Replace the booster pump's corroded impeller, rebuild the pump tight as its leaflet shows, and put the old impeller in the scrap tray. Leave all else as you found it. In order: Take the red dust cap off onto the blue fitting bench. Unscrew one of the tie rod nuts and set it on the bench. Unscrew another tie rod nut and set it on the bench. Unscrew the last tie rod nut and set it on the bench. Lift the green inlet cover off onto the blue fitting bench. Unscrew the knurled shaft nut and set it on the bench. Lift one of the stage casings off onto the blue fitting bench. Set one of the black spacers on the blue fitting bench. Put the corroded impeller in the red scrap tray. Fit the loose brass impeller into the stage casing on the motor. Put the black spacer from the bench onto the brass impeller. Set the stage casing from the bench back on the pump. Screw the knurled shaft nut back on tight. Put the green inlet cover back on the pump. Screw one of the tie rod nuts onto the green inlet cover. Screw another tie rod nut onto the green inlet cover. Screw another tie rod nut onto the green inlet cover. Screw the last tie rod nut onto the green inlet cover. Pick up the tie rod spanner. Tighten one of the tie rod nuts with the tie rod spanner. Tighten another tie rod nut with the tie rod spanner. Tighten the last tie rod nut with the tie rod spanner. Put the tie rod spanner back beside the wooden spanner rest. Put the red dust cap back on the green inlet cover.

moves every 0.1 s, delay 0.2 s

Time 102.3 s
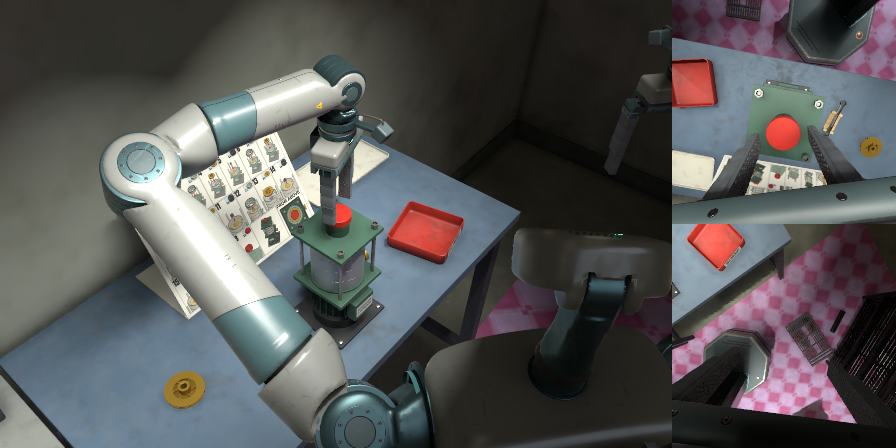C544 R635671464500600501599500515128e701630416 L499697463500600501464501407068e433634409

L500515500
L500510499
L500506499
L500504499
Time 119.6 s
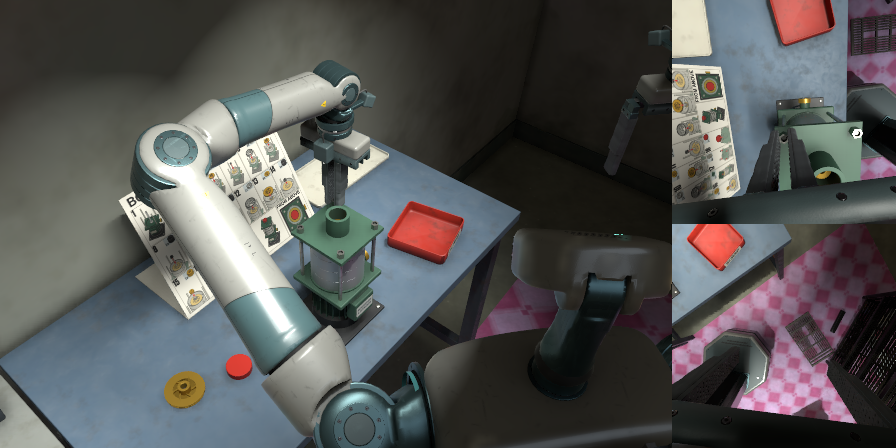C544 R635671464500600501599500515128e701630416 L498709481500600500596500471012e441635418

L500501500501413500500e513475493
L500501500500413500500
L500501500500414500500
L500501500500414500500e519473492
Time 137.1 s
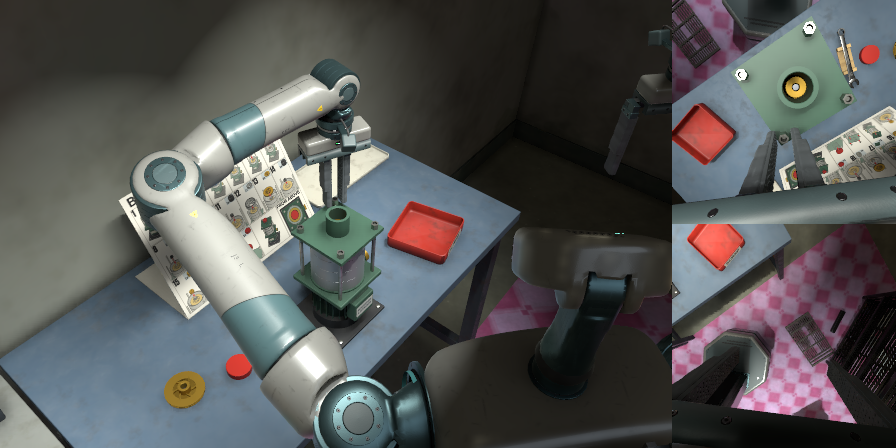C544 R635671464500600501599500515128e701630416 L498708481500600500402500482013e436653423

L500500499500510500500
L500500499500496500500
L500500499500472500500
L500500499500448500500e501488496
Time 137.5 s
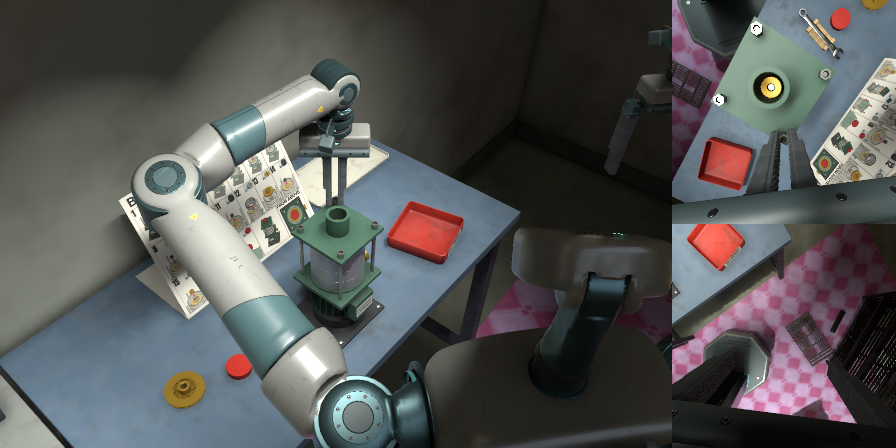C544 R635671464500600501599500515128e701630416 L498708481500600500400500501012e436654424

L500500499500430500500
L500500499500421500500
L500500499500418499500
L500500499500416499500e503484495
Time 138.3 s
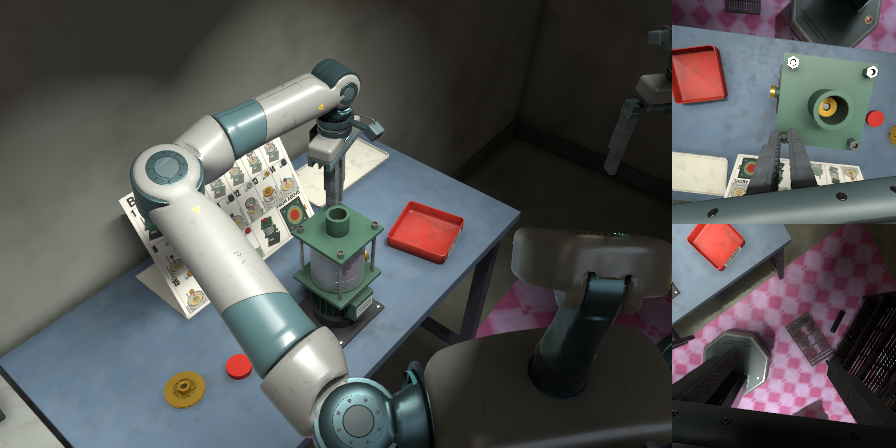C544 R635671464500600501599500515128e701630416 L497708481500600500489500401012e438646421

L501500499501416499500
L501500499500416499500e506481494
L501500500500416499500
L501500500500416499500
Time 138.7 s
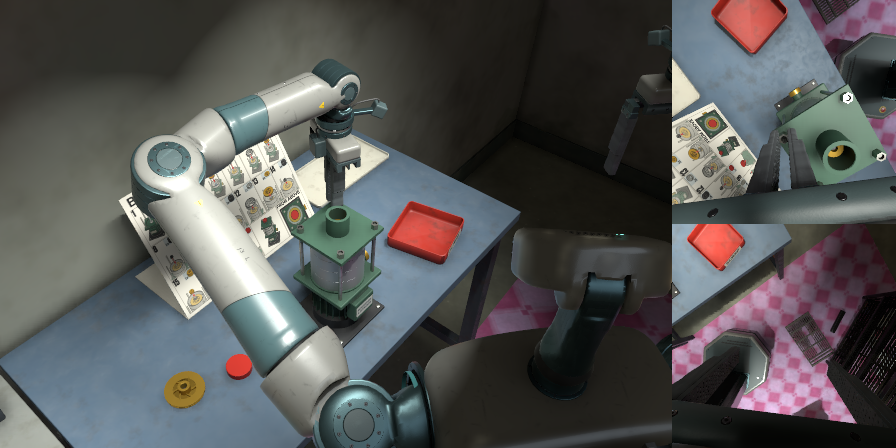C544 R635671464500600501599500515128e701630416 L497708481500600500569500428012e439641419

L500500500501416500500
L500500500501416500500e509478494
L500500500501415500500
L500500500501415500500
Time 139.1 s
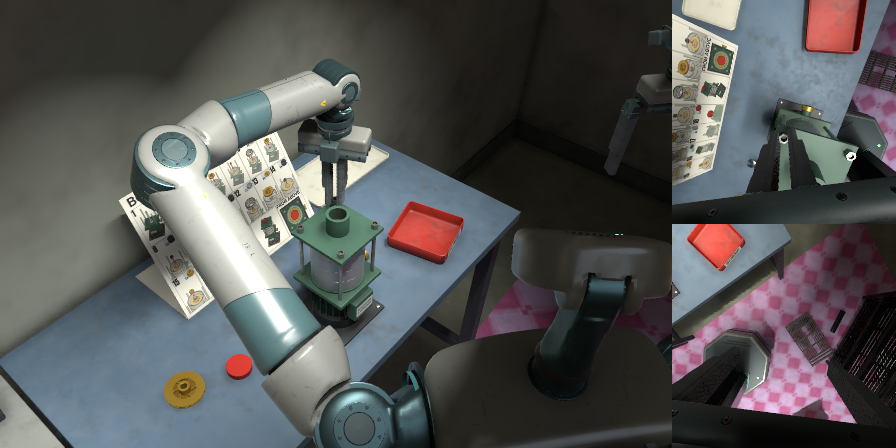C544 R635671464500600501599500515128e701630416 L498708481500600500600500495012e441636418

L500500500500416500500e513476493
L500500500500421500500
L500500500500437500500
L500500500501456500500
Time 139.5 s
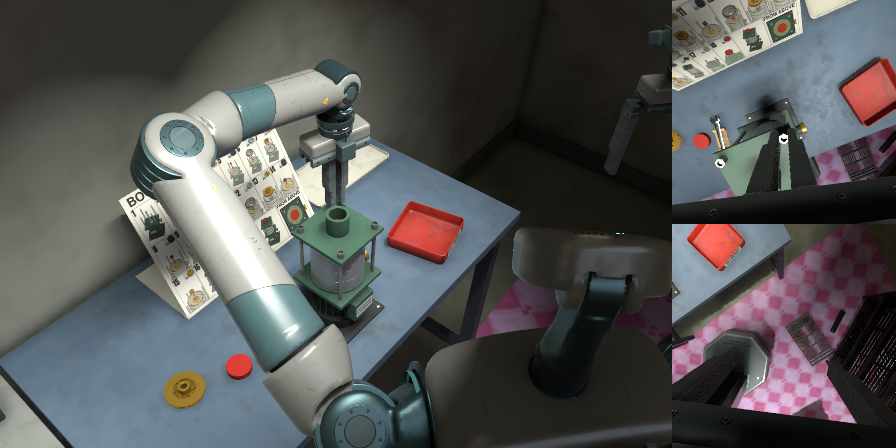C544 R635671464500600501599500515128e701630416 L498708481500600500568500574012e445629416

L499499499
L499498499
L499496499500496500500
L500495499
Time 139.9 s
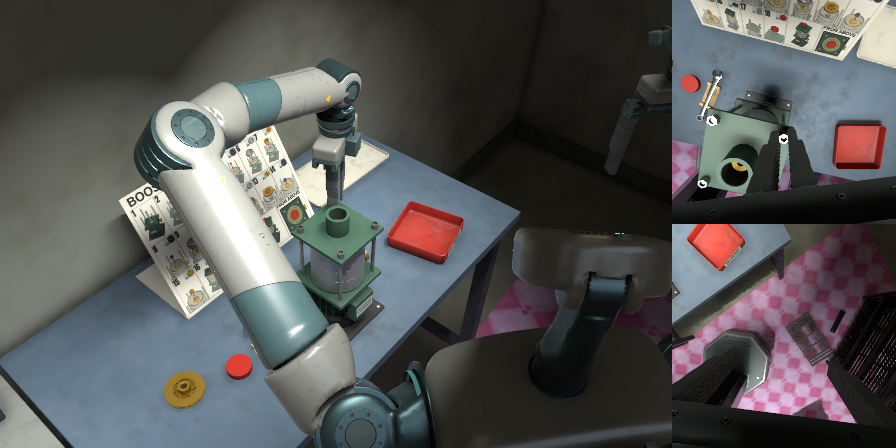C544 R635671464500600501599500515128e701630416 L498708481500600501527500596012e446625415

hold
L500497499
hold
hold
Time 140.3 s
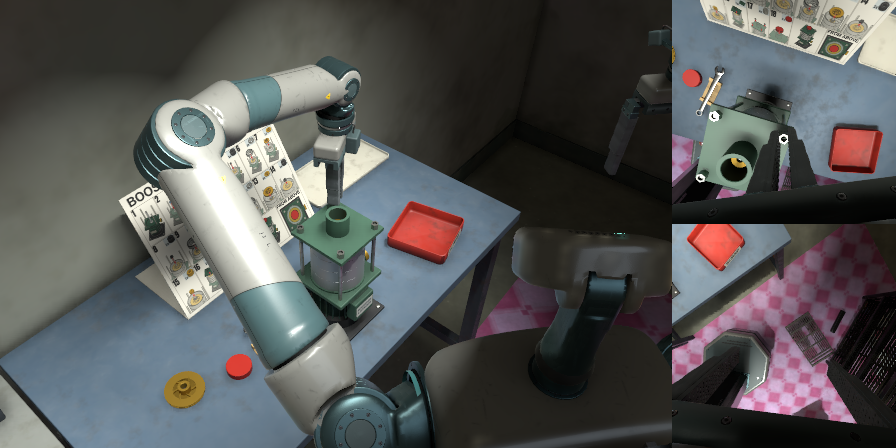C544 R635671464500600501599500515128e701630416 L498707481500600500525500597012e447625415

hold
L491487498500510500500
L480476497500521500500
L458475495500532500500
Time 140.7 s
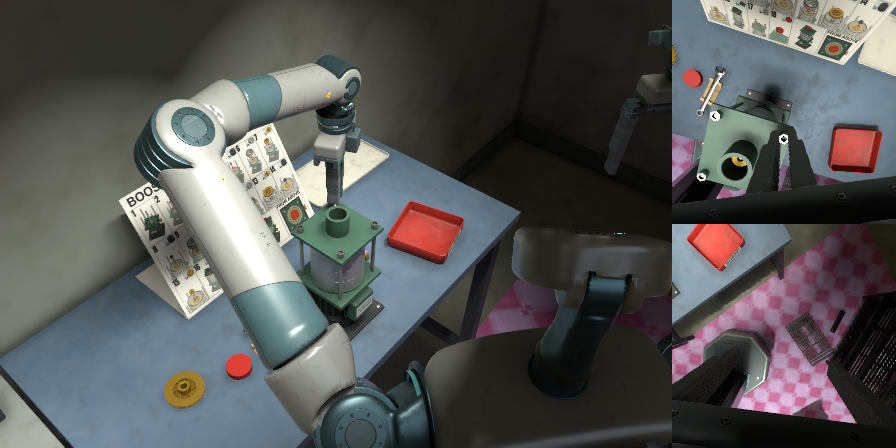C544 R635671464500600501599500515128e701630416 L497705481500600500529500596012e447625414

L438484493500537500500e462515475
L424495492500540500500e455523471
L418504490500541500500e454527470
L419516488500541501500e454532470
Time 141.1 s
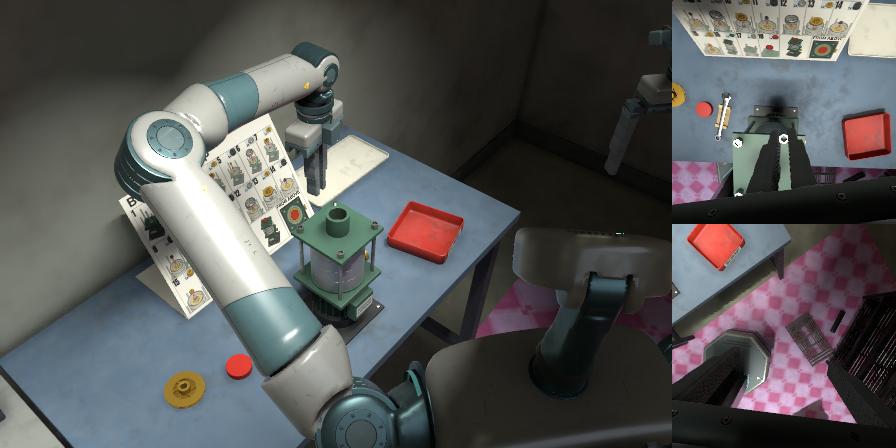C544 R635671464500600501599500515128e701630416 L483699480500600500558499582012e437628408

L424528484500541501500e456535470
L435545481500541501500e459539472
L447559479500542501500e462542474
L461570477500542501500e467543478
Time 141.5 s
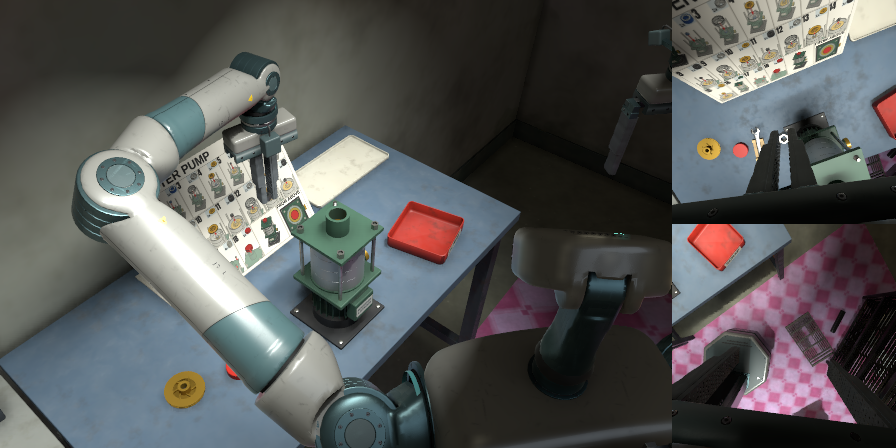C544 R635671464500600501599500515128e701630416 L459706476500600500586499550012e423638399

L472576476500542501500e471544481
L480579475500541500500e475543483
L483581475500541500500e478542484
L484581475500541500500e481540485
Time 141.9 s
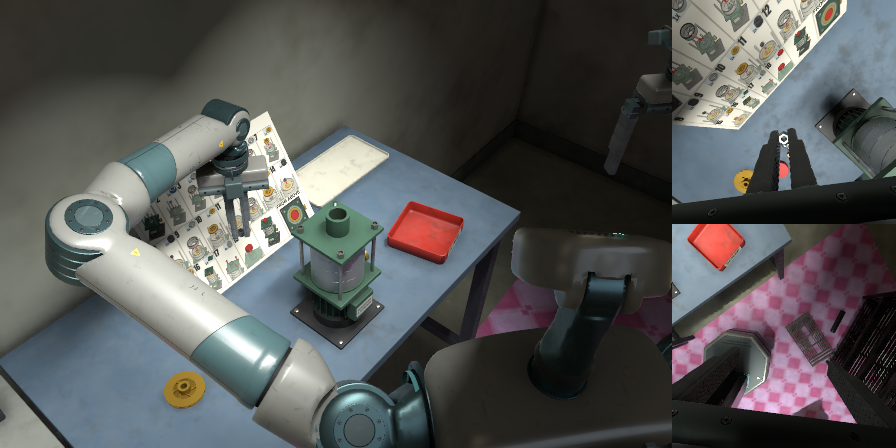C544 R635671464500600501599500515128e701630416 L448730468500600500600500504012e414652392

L485582476501542500500e482544485
L487581478501542500500e484548487
L489579481501540500500e488544491
L492569487500534500500
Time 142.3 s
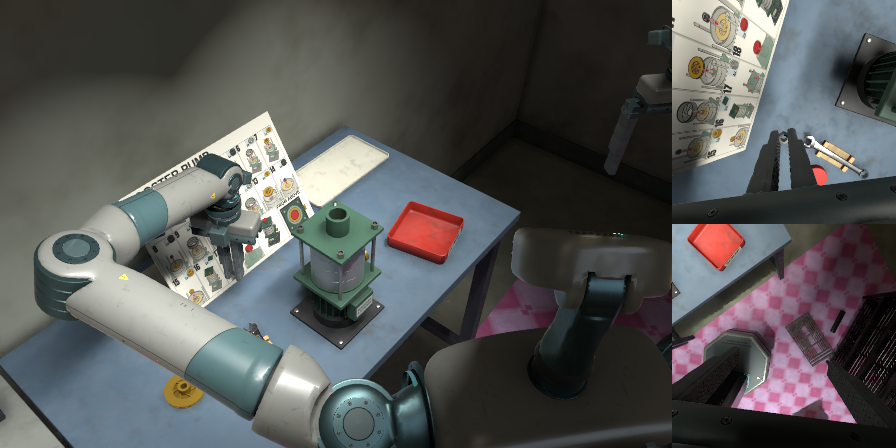C544 R635671464500600501599500515128e701630416 L444755462500600500592500461012e408664388

L495557492500527500500
L498537496500517500500
hold
L500508499
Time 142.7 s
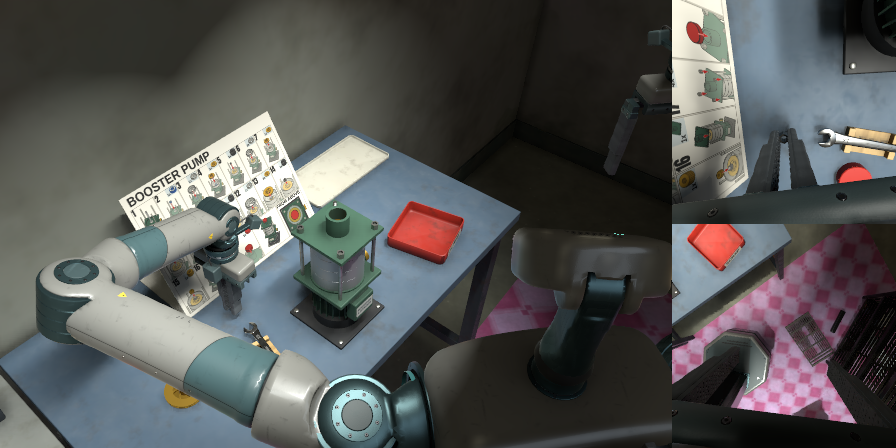C544 R635671464500600501599500515128e701630416 L442771459500600500579500439012e407674388

hold
L500502499
hold
L500502499500500500512
hold
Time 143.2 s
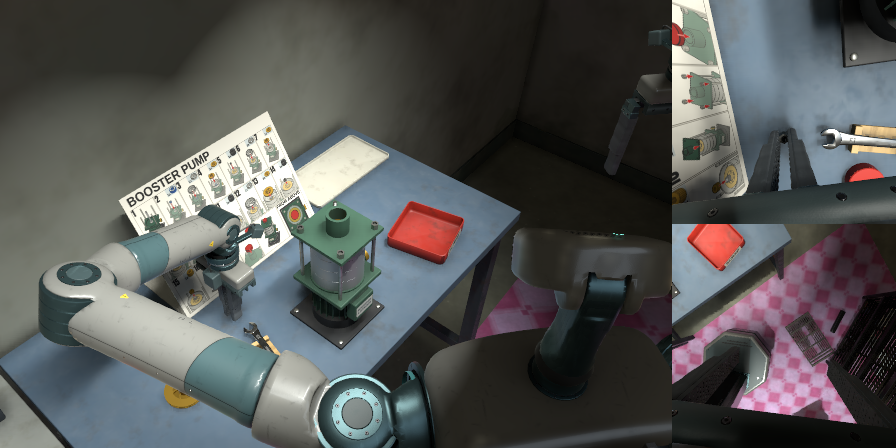C544 R635671464500600501599500515128e701630416 L442772459500600500577500436012e407675388

hold
hold
hold
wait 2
L500489499500507500500
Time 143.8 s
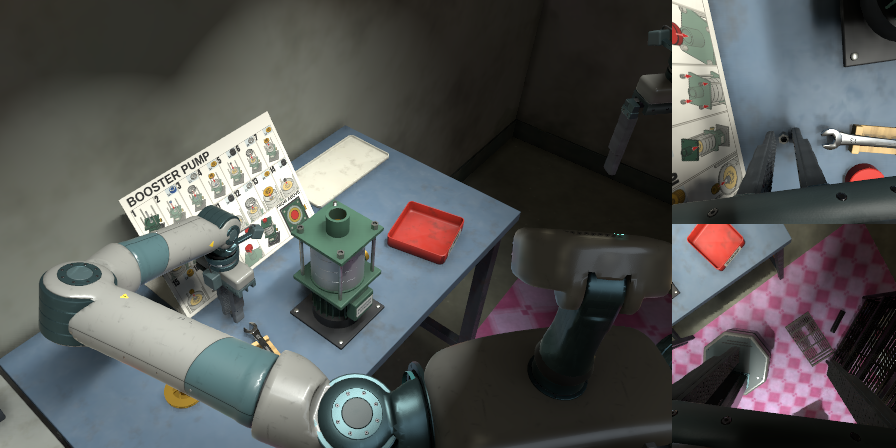C544 R635671464500600501599500515128e701630416 L442773459500600500577500436024e407675388

L501475500500515500500
L503456502501528500500
L506441505500540500500e501476495
L509430509500548500500e504472500
L511425511500553501500e507469504
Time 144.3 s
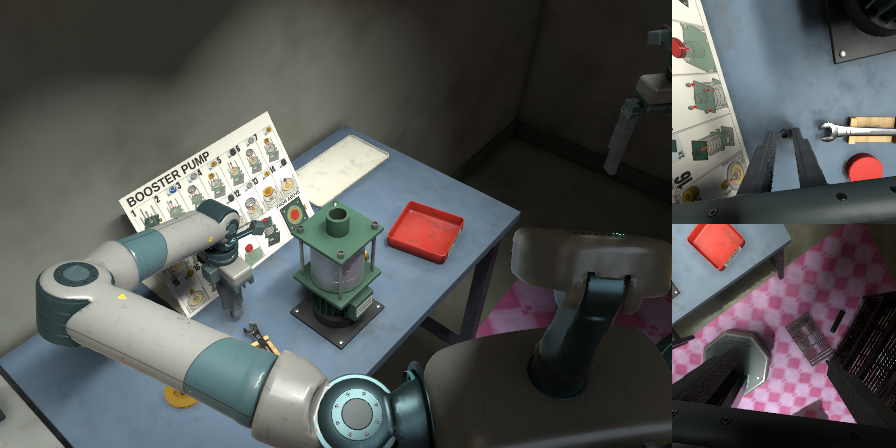C544 R635671464500600501599500515128e701630416 L442765460500600501565500424024e406672386

L512423513500554501500e509471508
L513422514500555501500e511470510
L513421514499555501500e513469512
L514421513499555500500e515468514
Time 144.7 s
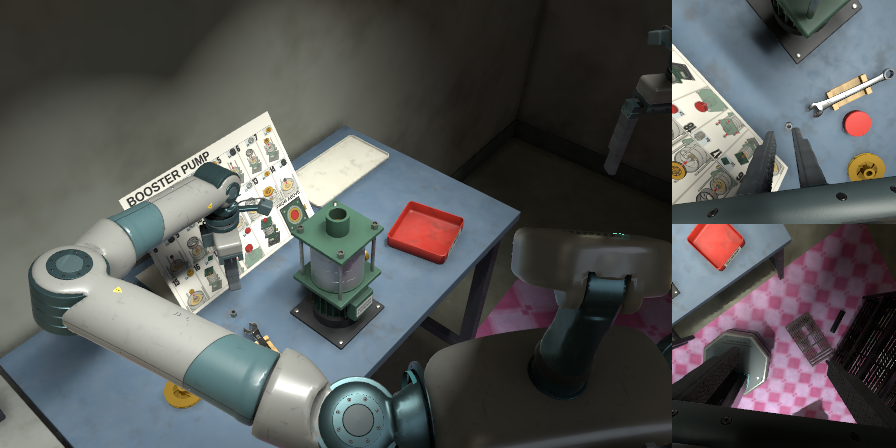C544 R635671464500600501599500515128e701630416 L446740464500600501510501401024e408663388

L515421513499555500500e516469515
L518423511500555500500e518469516
L527426507500555501500e520469517
L537433502500555501500e521470518
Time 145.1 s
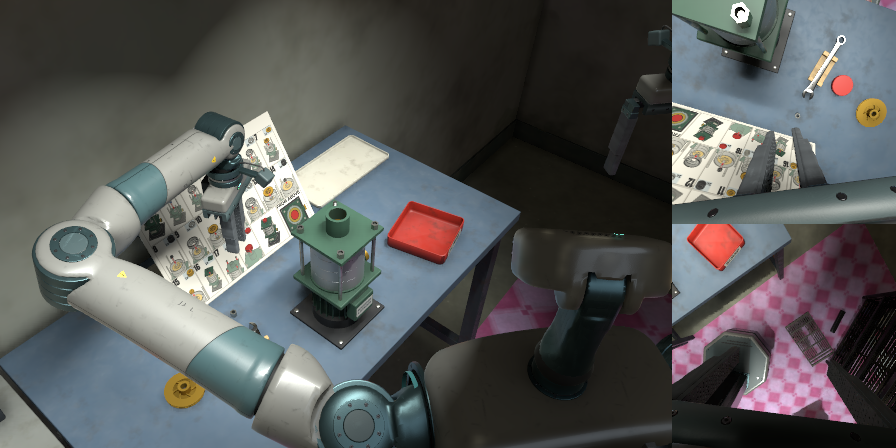C544 R635671464500600501599500515128e701630416 L450716468500600500455501411024e413653392

L551447493500555501500e520475518
L561465484500556501500e518480517
L566486478500555500500e515489517
L564502476500555500500e513495517
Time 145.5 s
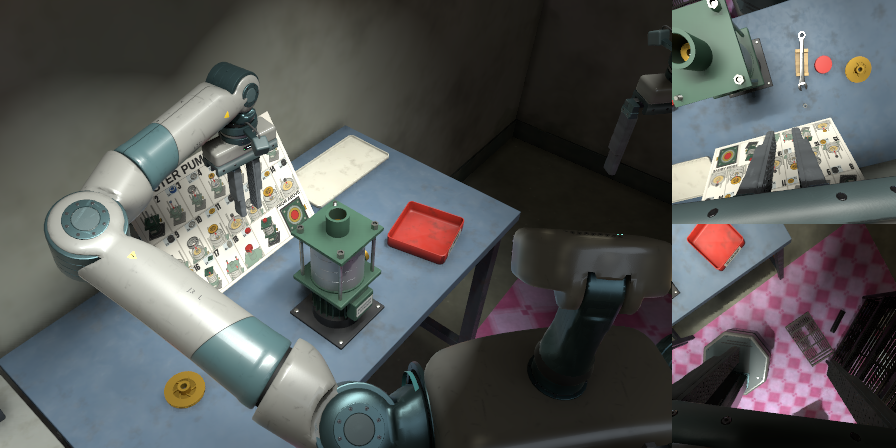C544 R635671464500600501599500515128e701630416 L460699469500600501417500444024e418645397

L549518480499551500500e508505516
L532527486499545500500e503512513
L516524492499531500500
L507516496500518499500
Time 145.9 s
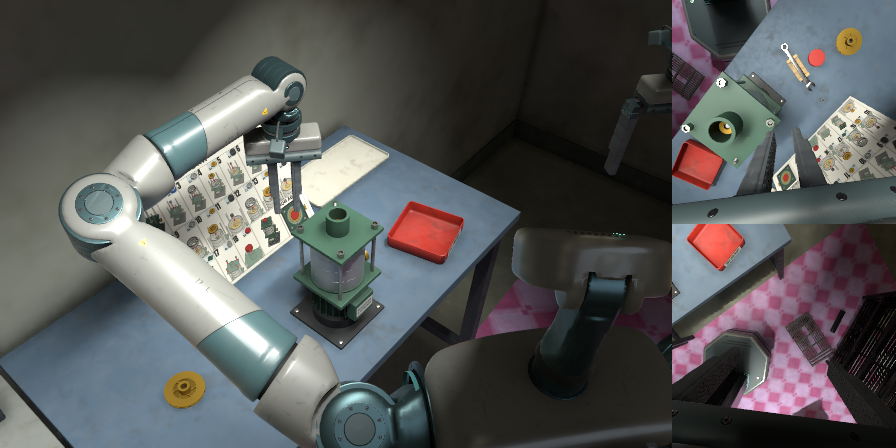C544 R635671464500600501599500515128e701630416 L479700462499600501400499502024e421645401

hold
hold
hold
hold
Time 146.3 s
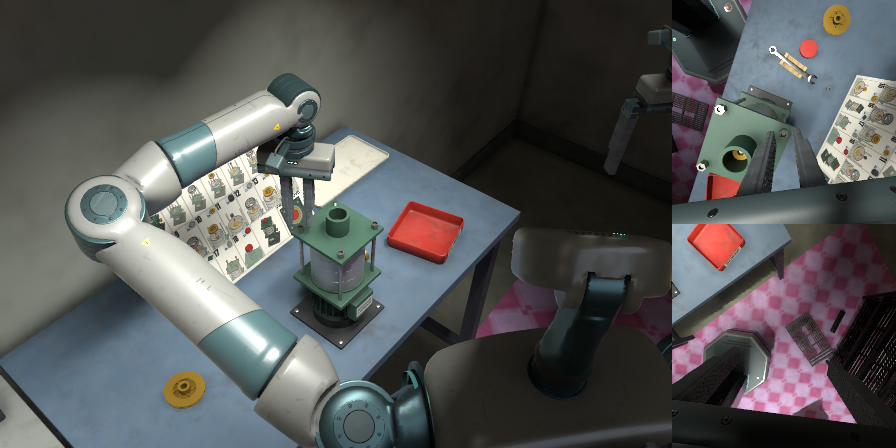C544 R635671464500600501599500515128e701630416 L481704461500600501402500518024e421647402

L500508500
L500514501
L500516500
L500514500
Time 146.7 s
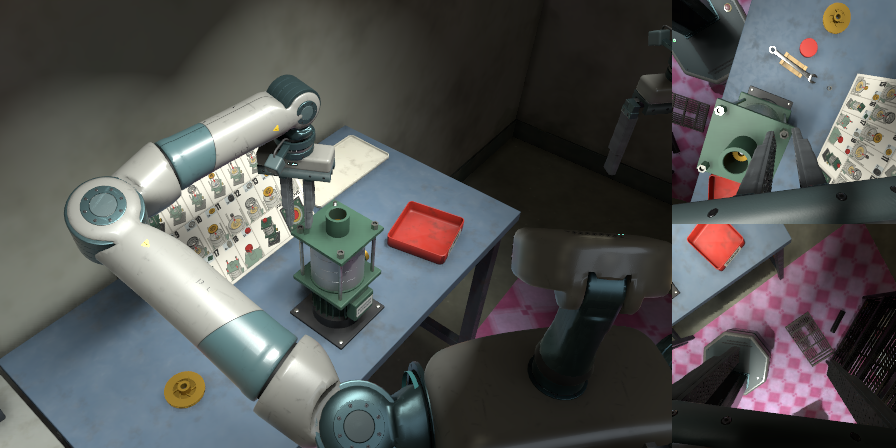C544 R635671464500600501599500515128e701630416 L481705461500600501402500518024e421648402

L500509499
L500506499500500500476
hold
hold
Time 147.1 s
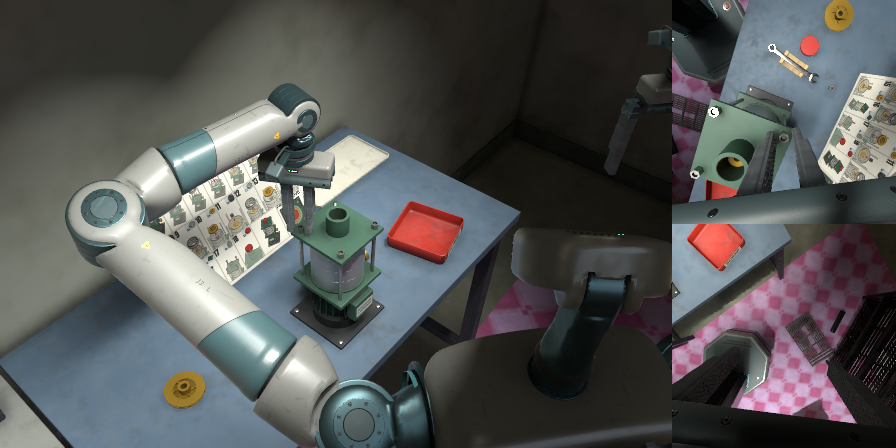C544 R635671464500600501599500515128e701630416 L481709462500600500402500518022e420650403

hold
L500502499500496500500
L500502499500476500500e502494499
L500502499500452500500
L500502499500431500500e504486497
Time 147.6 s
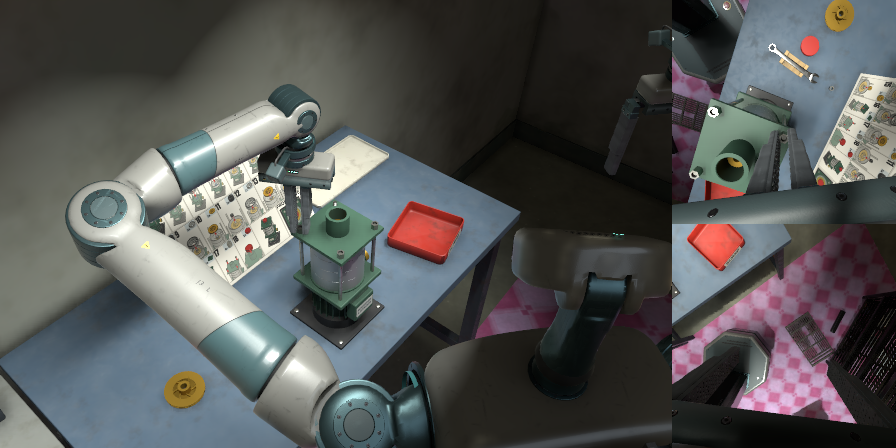C544 R635671464500600501599500515128e701630416 L481709462500600500400500508012e420650403

L500502499500420500500
L500502499500416500500e504484496
L500502499500415499500
L501502499500415499500e505483495
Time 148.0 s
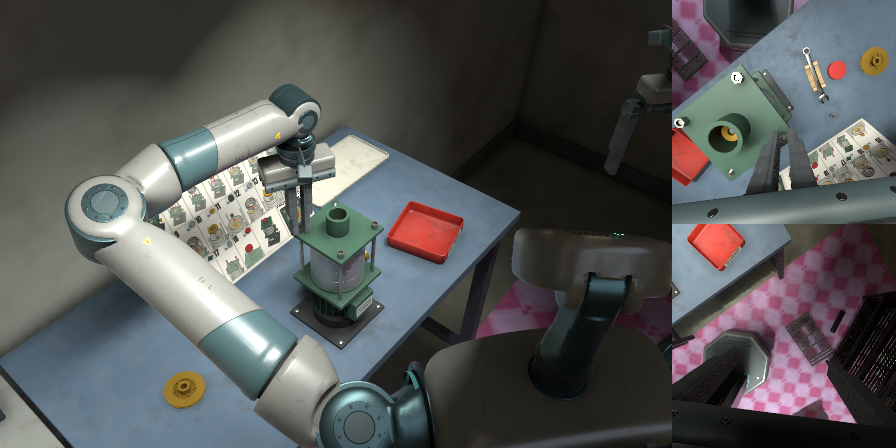C544 R635671464500600501599500515128e701630416 L481709462500600500425500434012e421646402

L501502499500415499500
L501502499500415499500e506482494
L501502499500415499500
L501502499500415499500e507481494
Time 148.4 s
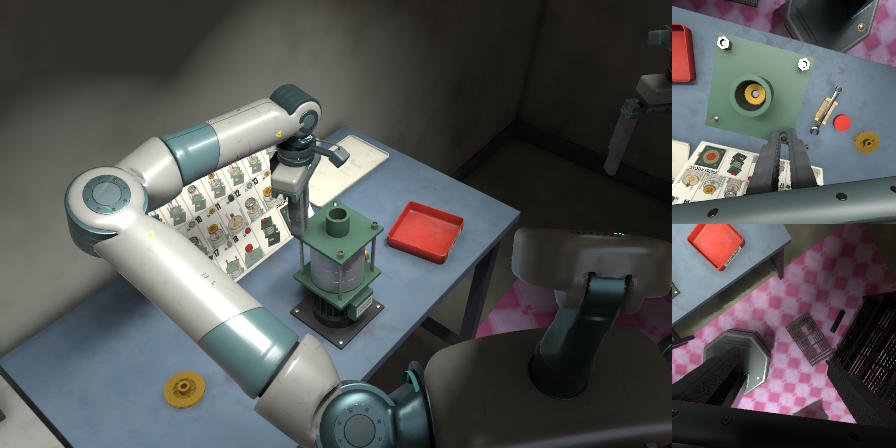C544 R635671464500600501599500515128e701630416 L481709462500600500502500400012e423641400

L501502500501415499500
L501502500501415499500
L501502500501415499500e509480494
L501502500500415499500
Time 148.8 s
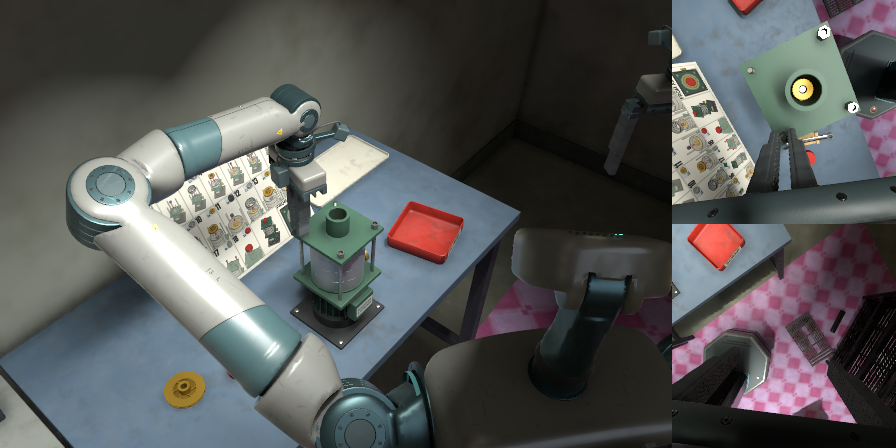C544 R635671464500600501599500515128e701630416 L481709461500600500571500430012e425635398

L501502500500414499500
L501502500500414500500e513476494
L500502500500414500500
L500502500500415500500e517473494
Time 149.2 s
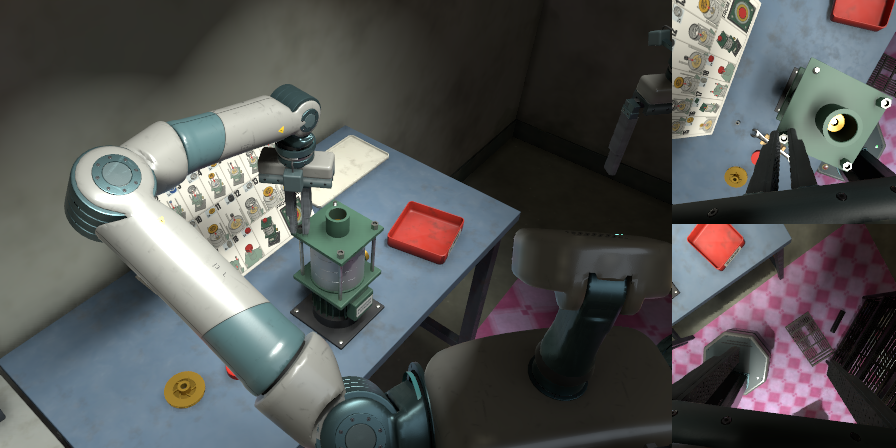C544 R635671464500600501599500515128e701630416 L481709461500600500599500510012e428629397

L500502500500415500500
L500502500500415500500
L500502500501415500500e522471494
L500502500501415500500
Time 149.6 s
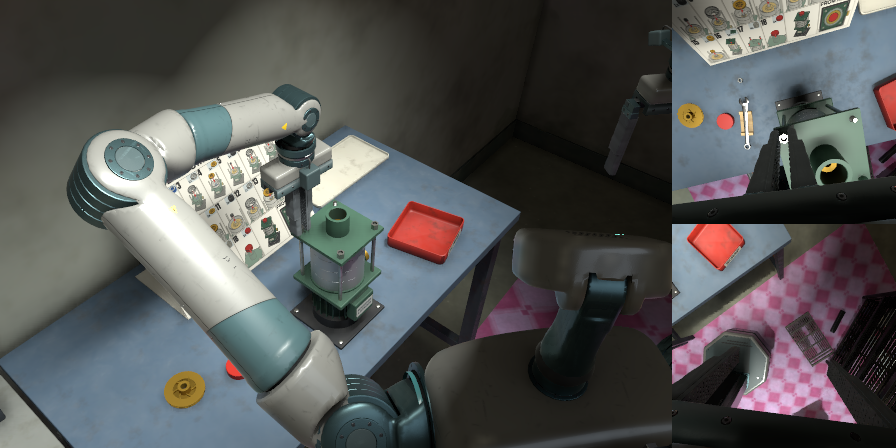C544 R635671464500600501599500515128e701630416 L481709461500600500546500589012e433622395

L500502500501418500500
L500502500500433500500e518480496
L500502500500452500500e508491498
L500502499500472500500
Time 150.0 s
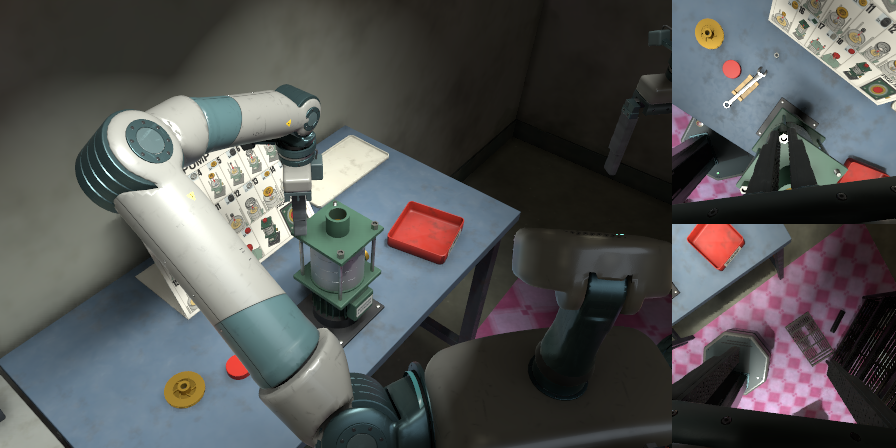C544 R635671464500600501599500515128e701630416 L481709462500600500475500597012e439613393

hold
hold
hold
hold
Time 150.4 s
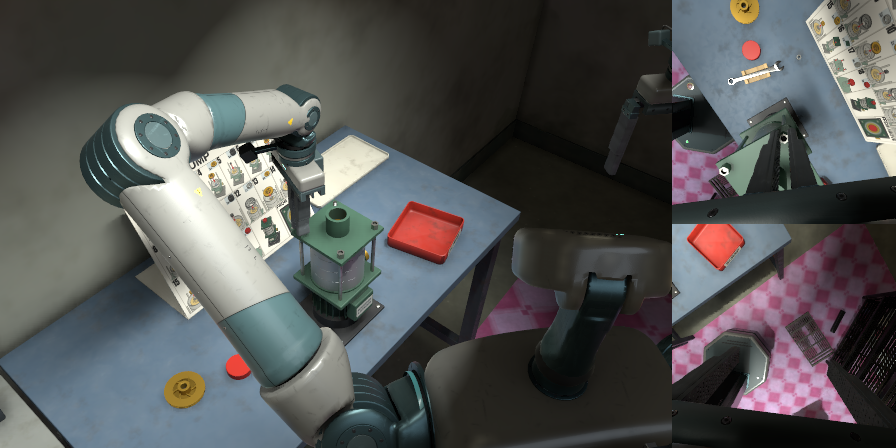C544 R635671464500600501599500515128e701630416 L481709462500600500452500588012e440613393

hold
L500502499500500500510
L500502499500500500509
hold
hold
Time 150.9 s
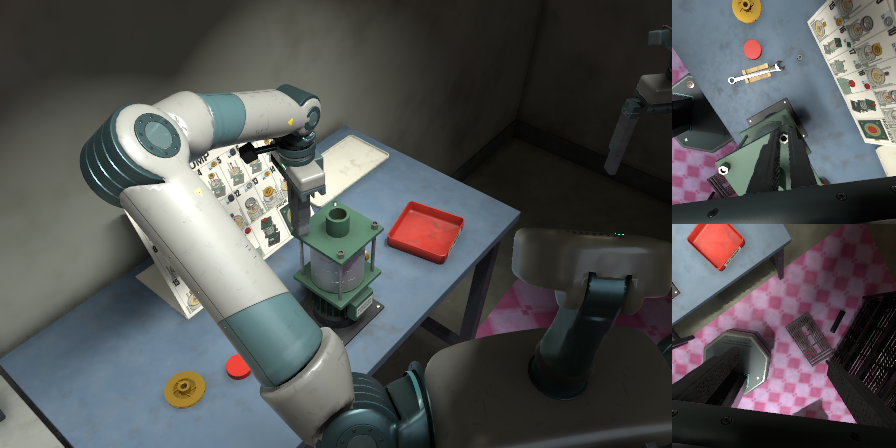C544 R635671464500600501599500515128e701630416 L481709462500600500451500587022e440613393

L500500499501504500500e494506501
L500500499501524500500e480522504
L500501499500548500500e467540508
L500501499500568500500
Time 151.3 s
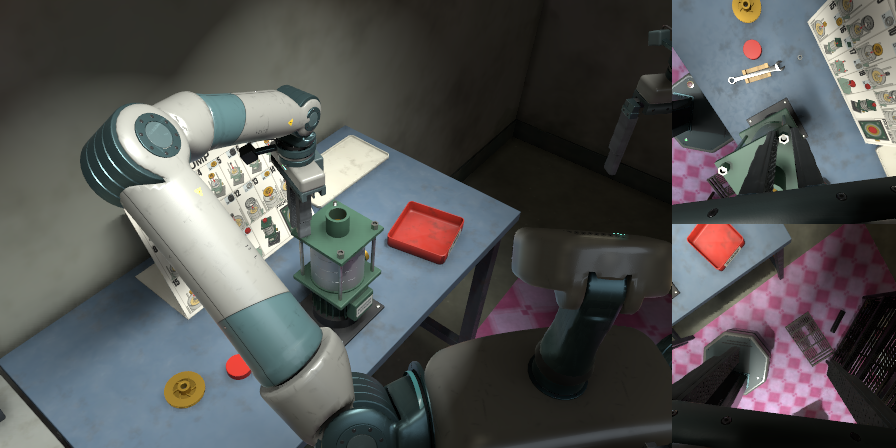C544 R635671464500600501599500515128e701630416 L481709462500600500456500590021e438614393

L499501500500578500500
L499500500500583500500
L500500499500585500500
L500500499500586500500e487524506
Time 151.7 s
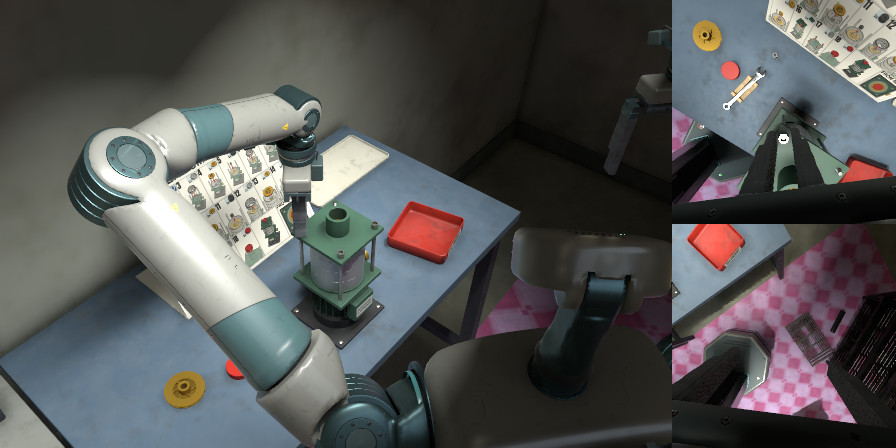C544 R635671464500600501599500515128e701630416 L481709462500600500517500599021e429627396

L499501499501586500500
L499501499501586500500
L500501499501586501500e491520506
L500501499500586501500
